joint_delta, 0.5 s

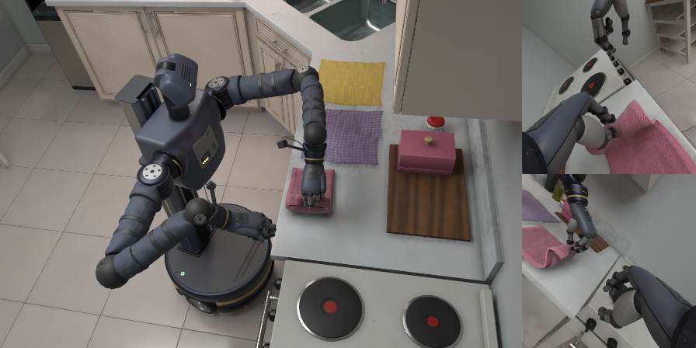R joints 86 80 -56 125 -91 66 -158, 470 -269 1052, 23 12 -97, 86 43 26, 29, tips 15 24 124, 24 69 125, 6 69 125, -10 40 66, -21 39 59. L joints 103 20 -89 85 108 -55 -8, 540 -77 997, 2 -8 -100, -29 95 -8, 2, tips 14 -33 125, 25 -50 126, 7 -51 126, -10 -43 56, -22 -42 51. Torso joints 574. Base. Camera 892 -865 2196, -35 54 -77, 90 42 -11

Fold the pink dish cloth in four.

R500500500500499500500501t500500500i500500500m500501500r500500499l501501500 L470614536602504557477498t510446464i489528484m496527480r500501500l501500500 B500500500
